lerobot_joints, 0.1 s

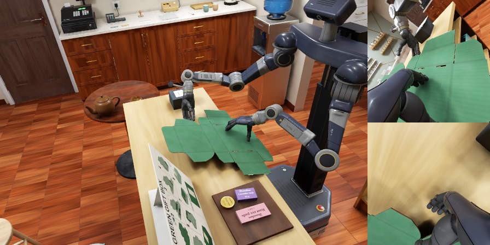R joints 33 57 -25 47 63 -95 82, 626 -246 65, 14 97 -21, 18 -23 -96, 70, tips 15 4 125, 21 89 126, 4 89 125, -12 90 122, -28 92 108. L joints 34 38 -88 112 20 -62 8, 424 -49 14, 32 -5 -95, -50 84 -21, 96, tips 15 14 122, 21 -106 124, 4 -106 126, -13 -107 122, -28 -104 102. Torso joints 557. Base. Camera 1008 895 914, -23 -77 -60, -94 34 -7
{"right_j1.pos": 33.2, "right_j2.pos": 57.4, "right_j3.pos": -25.1, "right_j4.pos": 46.6, "right_j5.pos": 63.5, "right_j6.pos": -95.1, "right_j7.pos": 82.5, "right_grip.pos": 73, "right_thumb_x.pos": 15.1, "right_thumb_y.pos": 4.0, "right_thumb_z.pos": 124.6, "right_index_x.pos": 20.9, "right_index_y.pos": 89.1, "right_index_z.pos": 125.8, "right_middle_x.pos": 4.0, "right_middle_y.pos": 88.9, "right_middle_z.pos": 125.3, "right_ring_x.pos": -12.4, "right_ring_y.pos": 89.8, "right_ring_z.pos": 121.7, "right_little_x.pos": -27.7, "right_little_y.pos": 91.7, "right_little_z.pos": 108.3, "left_j1.pos": 34.0, "left_j2.pos": 38.3, "left_j3.pos": -87.6, "left_j4.pos": 111.9, "left_j5.pos": 20.1, "left_j6.pos": -61.6, "left_j7.pos": 7.5, "left_grip.pos": 100, "left_thumb_x.pos": 14.6, "left_thumb_y.pos": 13.7, "left_thumb_z.pos": 122.5, "left_index_x.pos": 21.0, "left_index_y.pos": -105.9, "left_index_z.pos": 124.2, "left_middle_x.pos": 3.8, "left_middle_y.pos": -105.8, "left_middle_z.pos": 125.6, "left_ring_x.pos": -12.5, "left_ring_y.pos": -106.9, "left_ring_z.pos": 121.6, "left_little_x.pos": -28.1, "left_little_y.pos": -104.4, "left_little_z.pos": 102.2, "t1.pos": 556.7, "forward.pos": 0.0, "left.pos": 0.0, "turn_left.pos": 0.0}

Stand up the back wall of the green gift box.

{"right_j1.pos": 30.5, "right_j2.pos": 55.9, "right_j3.pos": -25.9, "right_j4.pos": 49.8, "right_j5.pos": 63.2, "right_j6.pos": -93.3, "right_j7.pos": 86.6, "right_grip.pos": 73, "right_thumb_x.pos": 15.2, "right_thumb_y.pos": 3.9, "right_thumb_z.pos": 124.5, "right_index_x.pos": 20.9, "right_index_y.pos": 88.9, "right_index_z.pos": 125.7, "right_middle_x.pos": 4.1, "right_middle_y.pos": 89.0, "right_middle_z.pos": 125.3, "right_ring_x.pos": -12.4, "right_ring_y.pos": 89.7, "right_ring_z.pos": 121.7, "right_little_x.pos": -27.3, "right_little_y.pos": 91.3, "right_little_z.pos": 109.3, "left_j1.pos": 34.5, "left_j2.pos": 37.9, "left_j3.pos": -88.2, "left_j4.pos": 110.3, "left_j5.pos": 20.3, "left_j6.pos": -60.1, "left_j7.pos": 6.9, "left_grip.pos": 93, "left_thumb_x.pos": 17.6, "left_thumb_y.pos": 6.7, "left_thumb_z.pos": 124.4, "left_index_x.pos": 21.1, "left_index_y.pos": -105.7, "left_index_z.pos": 124.2, "left_middle_x.pos": 4.7, "left_middle_y.pos": -107.9, "left_middle_z.pos": 125.6, "left_ring_x.pos": -12.5, "left_ring_y.pos": -106.9, "left_ring_z.pos": 121.5, "left_little_x.pos": -28.1, "left_little_y.pos": -104.4, "left_little_z.pos": 102.2, "t1.pos": 555.4, "forward.pos": -0.1, "left.pos": -0.2, "turn_left.pos": 0.0}
